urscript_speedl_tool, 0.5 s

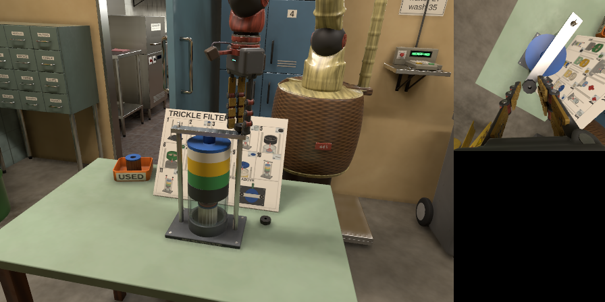R 43 242 735, 0 100 1, -44 -1 90, 40. Camera 572, 1 40 92, 100 -4 0

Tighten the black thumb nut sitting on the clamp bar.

speedl(in_tool([0.001, 0.001, 0.002, 0.00, 0.01, 0.57]), a=5)
rq_move(216)
